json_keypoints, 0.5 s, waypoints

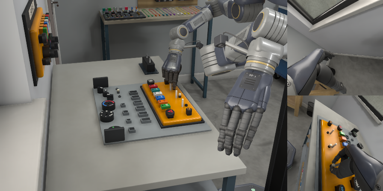R 375 -239 52, 2 2 -100, 50 87 3, 3, tips 15 33 124, 17 57 125, 7 44 66, -10 42 59, -22 40 53. L 473 505 282, 0 0 -100, -73 -68 0, 96, tips 15 12 123, 21 -106 124, 4 -106 125, -13 -107 122, -28 -104 102. Base. Camera 785 1051 673, -18 -88 -45, -98 21 -1
{"right": {"points": [372.1, -240.8, 172.0, 369.4, -248.8, 51.8, 380.6, -229.1, 52.3], "thumb": [15.1, 32.8, 124.3], "index": [16.8, 57.1, 125.3], "middle": [6.7, 43.8, 65.7], "ring": [-9.7, 41.6, 58.7], "little": [-21.9, 40.3, 53.2]}, "left": {"points": [472.8, 505.0, 402.1, 430.0, 465.7, 282.2, 515.2, 544.5, 282.1], "thumb": [15.1, 12.0, 123.1], "index": [21.1, -105.7, 124.2], "middle": [4.0, -106.2, 125.3], "ring": [-12.5, -106.9, 121.5], "little": [-28.1, -104.4, 102.2]}, "base": [0.0, 0.0, 0.000]}

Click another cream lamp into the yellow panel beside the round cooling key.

{"right": {"points": [376.0, -240.3, 187.0, 369.9, -252.2, 67.0, 383.8, -228.0, 67.1], "thumb": [15.1, 30.6, 124.4], "index": [15.7, 62.2, 125.3], "middle": [6.7, 44.0, 68.5], "ring": [-9.7, 41.5, 61.3], "little": [-20.9, 39.3, 57.3]}, "left": {"points": [473.0, 504.9, 402.2, 430.2, 465.6, 282.3, 515.3, 544.4, 282.2]}}
